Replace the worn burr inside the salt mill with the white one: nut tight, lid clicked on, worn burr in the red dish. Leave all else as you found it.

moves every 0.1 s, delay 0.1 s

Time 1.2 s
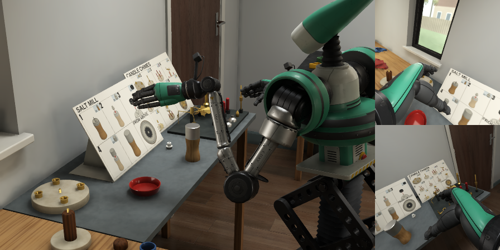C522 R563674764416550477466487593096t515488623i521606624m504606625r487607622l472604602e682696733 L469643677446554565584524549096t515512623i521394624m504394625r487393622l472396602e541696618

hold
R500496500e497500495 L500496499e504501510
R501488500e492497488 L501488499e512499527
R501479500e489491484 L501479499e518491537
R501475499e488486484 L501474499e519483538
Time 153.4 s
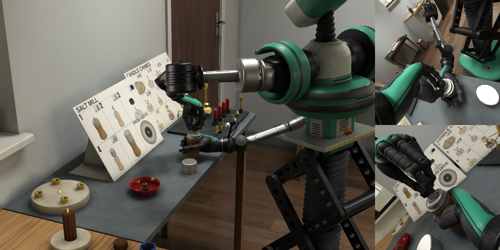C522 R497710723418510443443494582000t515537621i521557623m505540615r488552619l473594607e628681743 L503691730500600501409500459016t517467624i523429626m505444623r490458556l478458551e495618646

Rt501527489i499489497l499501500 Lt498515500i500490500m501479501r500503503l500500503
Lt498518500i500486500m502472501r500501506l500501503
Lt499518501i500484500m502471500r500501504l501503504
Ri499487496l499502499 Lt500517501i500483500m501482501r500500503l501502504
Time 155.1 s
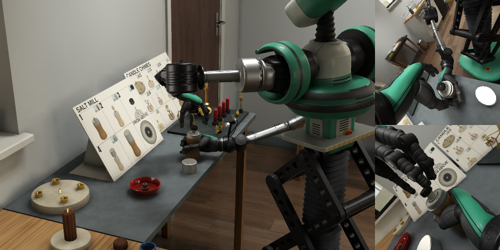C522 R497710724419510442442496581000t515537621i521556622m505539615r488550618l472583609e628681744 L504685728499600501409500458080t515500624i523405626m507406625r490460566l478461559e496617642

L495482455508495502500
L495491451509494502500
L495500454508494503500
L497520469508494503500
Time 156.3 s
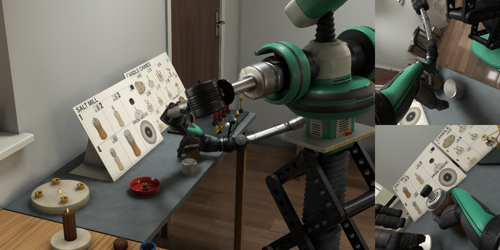C522 R497710723419510442442495581000t515537621i520557623m505539615r488550619l472583609e628681744 L500705702484594530420505441080t515500624i523405626m507406625r490460566l478461559e512622607

Ri499489497r500499500l499499500
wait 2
Ri500486496l500499500 L499508500501500500500t500495500i500504500m500505500
L498517500
L498522499t500495500i500503500m500505500
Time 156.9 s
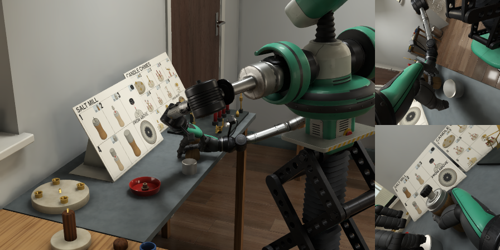C522 R497710723419510442442495581000t515537620i521558624m505540614r488551619l471581609e628681744 L500706702484594530420506441078t515499624i523406626m507407625r490460566l478461559e512622608

L499521499t500495500i501503500m500505500
L500518499t500495500i501503500m500505500
L501514499t500495500i500504500m500505500
L501508500500500500500t500496500i500504500m500505500
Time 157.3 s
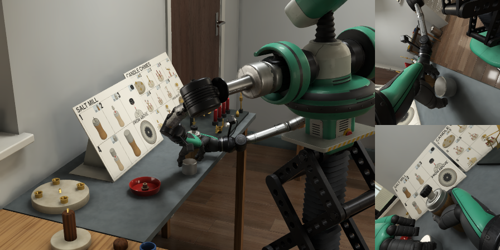C522 R497710723419510442442495581000t515537620i521559624m505540614r488551619l471580609e628681744 L500715702484594530420506441065t515493624i524411626m507414625r490460566l478461559e508622612

L500505500t499496500i500504500m500505500
Lt499496500i500504500m500505500
Ri499486495m500497499r500499500l501499500 Lt500496500i500504500m500505500
Lt500501500i500504500m499500500
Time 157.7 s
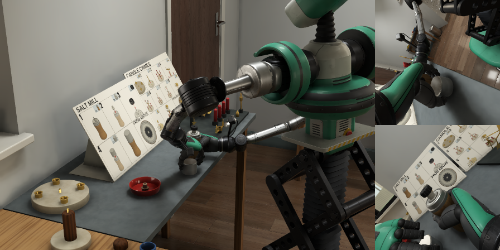C522 R497710723419510442442495581000t515537620i521559624m505540614r488551619l471580609e628681744 L499718702484594530420506441055t515488624i524416626m507420625r490460566l478461559e507622614

Li500505500
Li500505500
Li500505500m501500500
Lt501491499m501504499
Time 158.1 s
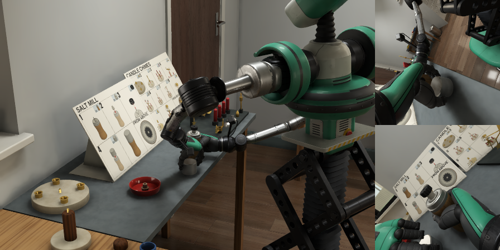C522 R497710723419510442442495581000t515537620i521557623m505540615r488551619l472580609e628681744 L500718702484594530420506441054t515489624i524422626m506420625r490460566l478461559e507622614

Lt502472495i499512498m500513497r500499498l501499498
L501498500t504456487i498520495m499520494r500500497
R501499500500500499500 L500493500t504453485i497524494m499522493r500500497l501500497
L500484500t505452483i497526493m499524492r500500497l500500498
R501500500499500499500 L500469500500498500500r500500497l500500498e510494484
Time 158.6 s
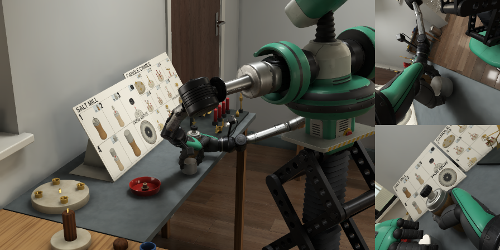C522 R497710723419510442442496581000t515537621i521557623m505539615r488551619l472580609e628681744 L500717702484594530420506441048t515486624i524423626m506422625r490460563l479460557e508622613

R501500500500500498500 L500455500500496500500r500500497l500500498
R501499500500500498500 L500450499500495500500t505452482r500500497l501499498
L500449500500494500500
R500500500500500499500 L500449500499494500500r500499497l500499498
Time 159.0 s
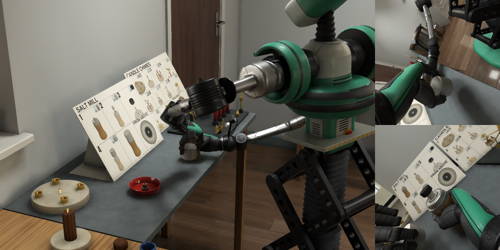C522 R497710723419512442441498581000t515537621i521557623m505539615r488551619l472580609e629681743 L500700702483594530423506437048t515486624i524423626m505423625r490460560l479460554e514620605

R500500500500500498500 L501450502499495500500
L503457512500494500500
L505466524500494500500i497526493r499499499l500499499
R500499501500500500500 L506480537500494500500
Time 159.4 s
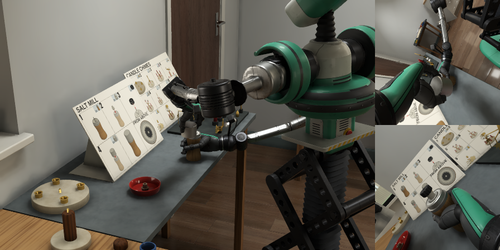C522 R497710723420513442441499581000t515537621i521557623m505539615r488551619l472580609e630682742 L500679704480594528429506430048t515485624i524423626m505423625r490459557l479459552e519618600

L507495546500494500500
L508509548500494500500t504452482m501524492r500498499
Rt501527489l500501500 L508519542501495500500
L506524527501497500500
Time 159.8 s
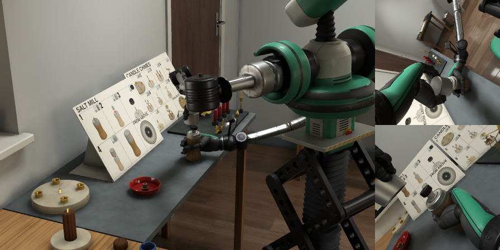C522 R497710723420512442441499581000t515537620i521557623m505539615r488551619l472580609e630682742 L502675719478594526434505425048t515485624i523423626m505423625r490458556l478458551e508618612

L503524512501498500500
L502521503
L501516500
L500508500
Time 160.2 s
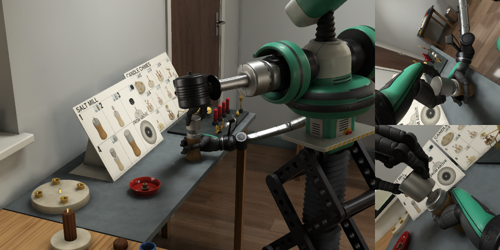C522 R497710723420512442441499581000t515537621i521557623m505539615r488551619l472581609e630682742 L504685729478594525438506422048t514485624i524423626m507423625r490457556l478458551e503620620

hold
hold
L501500499
hold
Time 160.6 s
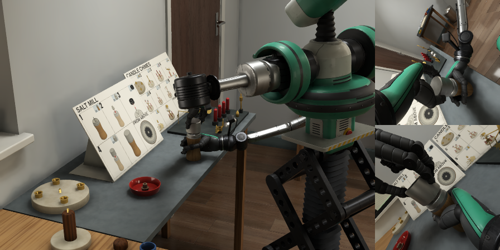C522 R497710723420512442441499581000t515537621i521557623m505539615r488551619l472581609e630682742 L504688729477594525438506422048t514485624i524423626m507423625r490457556l478458551e503620620

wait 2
L501500500
L502501501499500500500
L502504500
L501505500
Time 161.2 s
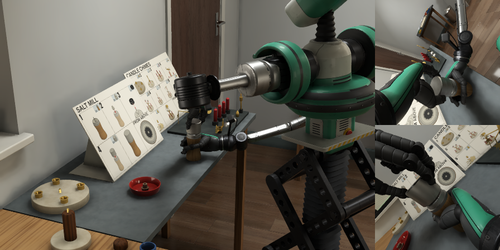C522 R497710723420512442441499581000t515537621i521557623m505539615r488551619l472581609e630682742 L504688729477594525438506422048t514485624i524423626m507423625r490457556l478458551e503620620

L500506500
L500506500
L500507500
L500508500
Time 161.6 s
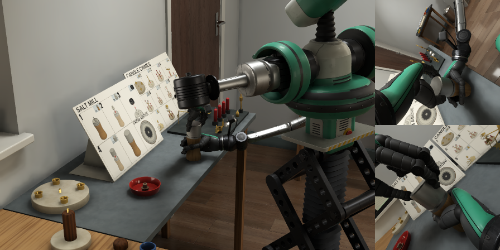C522 R497710723420512442441499581000t515537621i521557623m505539615r488551619l472581609e630682742 L504691729477594525438505422048t514485624i524423626m507423625r490457556l478458551e503621621

Ri499489497r500499500l500501500 L500507500
L500508499
Rt501528488i500487496m500496497r500497499l500498500 L500508499
L500508499
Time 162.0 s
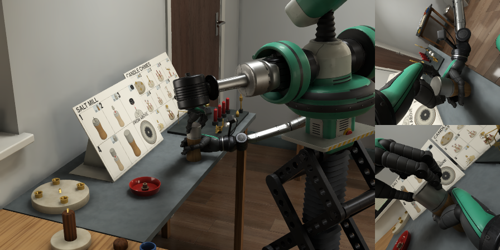C522 R498710723420512442441499581000t515537621i520559624m505539615r488552620l472582609e629682743 L504693729477594525438506422048t513485624i523423625m507422625r490457556l478458551e503621622

Lt507452482
Rt505532483i499481492m500505505r501498500l500497500
hold
hold
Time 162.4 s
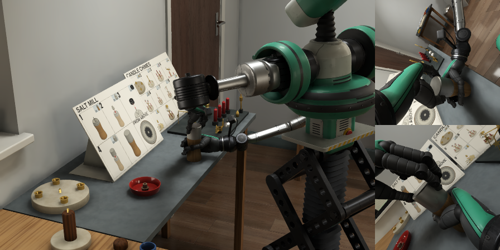C522 R498710723420511441441500581000t515537620i521557623m505540616r488551620l472579609e629681743 L504693729477594525438506422048t513486624i523423625m507423625r490457556l478458551e503621622

Rt505530485i500484494l500497500
hold
hold
Rl500497500 L499503499
L499499498
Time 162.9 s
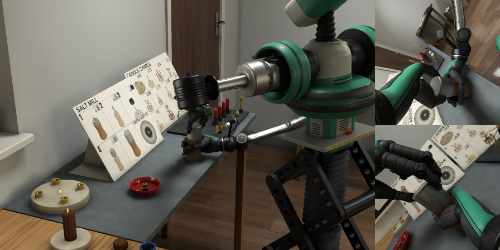C522 R498711723420511441441500581000t516538620i522556622m505542618r488551620l473576609e629681743 L505693729477594525438506422048t514485624i523423625m506423625r490457556l478458551e503621622

L500496499
L500495499
L500496499
hold
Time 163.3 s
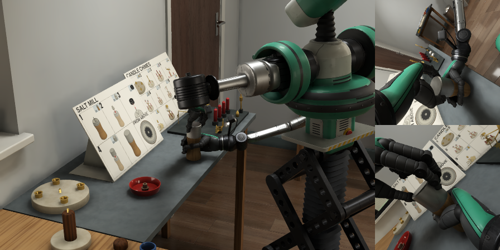C522 R497709723419511442441499581000t516538620i522556622m505543618r488551620l474575609e629682743 L504691729477594524438505422048t514485624i523423625m507423625r490457556l478458551e503621621

Rm500500501l499497500
hold
hold
L501498500
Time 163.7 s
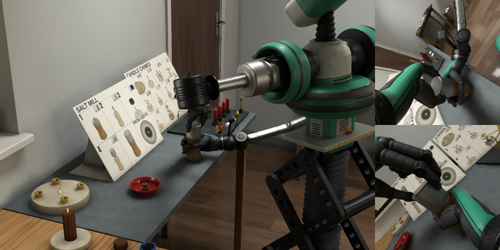C522 R497709723419513442441498581000t517539619i522556622m505543619r488551620l474574609e630682742 L504691729477594524438505422048t514486624i523423625m507423625r490457556l478458551e503621621

hold
hold
Rt502523490i498489496 L501502500
Rt500508497i499496499r500499500l500499500 L501506500
Rt500499500i501500500r500501500l500501500 L501505499
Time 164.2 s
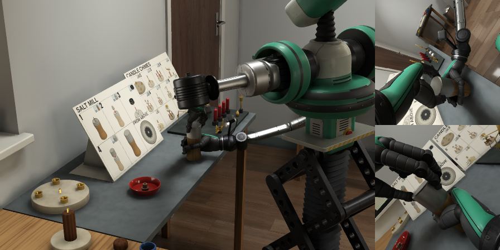C522 R497710723419513442442499581000t517538620i521556622m505543619r488551620l473574609e630682742 L504692729477594525438505422048t514486624i523423625m507423625r490457556l478458551e503621621

Ri501501500m500502500r500502500l500502500
R500497500t501501500i501501500m500503501r500502500l500503500 L500502499
Rt501501499i500502500m500504500r500503500l500503500
Rt501495501i500507501m500511502r500509501l500505500
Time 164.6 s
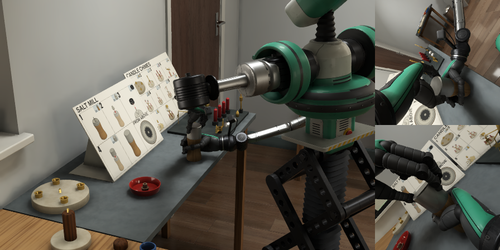C522 R498710723420512442441499581004t516533621i523559622m505545620r488553620l473577609e630682743 L504692729477594525438505422048t514486624i523423625m507423625r490457556l478458551e503621622

Rt500485503i500517503m500521504r500516501l500509500
Rt500476503i500526502m500525504r500520501l499513500
Rt500469501i498529500m499524503r499521501l499514498
Rt499479501i498520500m499524502r499522500l499512496
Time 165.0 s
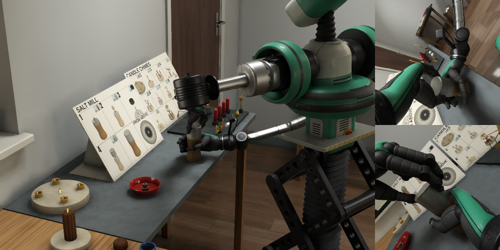C522 R498709723420512442441499581047t516514624i523583625m505569624r488573622l473590609e630682742 L504693729477594525438505422048t514486624i523423625m506423625r490457556l478458551e503621622

Rt499485500i499514500m499523501r499521500l500511495
R500501500t499493501i500507501m500519501r500516499
R500502500t500497501i500502501m500511500l499506497
Ri500498500l500502499
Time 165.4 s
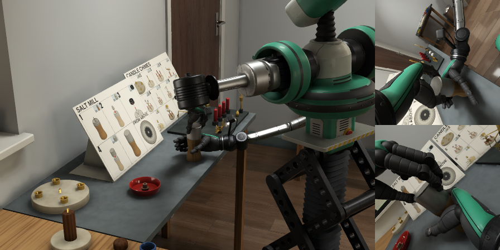C522 R498710723420513442441499581092t515493624i521602625m504597626r487598622l472603603e630682742 L504693729477594525438505422048t514486624i523423625m506423625r490457556l478458551e503621622

Ri500497500r500501500l500499500
Rt500502500l500498501
Rt500501499l500497501
Rl500497502 Lt503474495i499513498m499513497
